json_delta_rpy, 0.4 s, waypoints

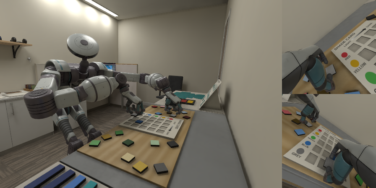R 712 -5 49, -1 -1 -100, 100 7 -1, 19, tips 24 31 134, 26 85 135, 8 56 79. L 892 239 31, 0 0 -100, -100 7 0, 26, tips 24 -26 133, 25 -91 136, 9 -54 93. Base. Camera 1230 -721 368, -54 82 -19, 83 55 3

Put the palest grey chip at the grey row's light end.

{"right": {"position": {"x": -4.3, "y": 16.8, "z": -12.4}, "rotation": {"roll": 0.2, "pitch": -0.2, "yaw": 3.0}, "grip": 0.04, "thumb": {"thumb_x": 0.6, "thumb_y": 6.0, "thumb_z": -1.8}, "index": {"index_x": 0.8, "index_y": -5.6, "index_z": -2.1}, "middle": {"middle_x": 0.0, "middle_y": 0.0, "middle_z": -0.1}}, "left": {"position": {"x": -0.1, "y": -0.4, "z": 0.2}, "thumb": {"thumb_x": 0.0, "thumb_y": -0.2, "thumb_z": 0.0}, "index": {"index_x": -0.2, "index_y": 0.2, "index_z": -0.1}, "middle": {"middle_x": 0.0, "middle_y": 0.0, "middle_z": -0.7}}, "base": {"forward": 0.2, "left": 0.2, "turn_left": 0.0}}
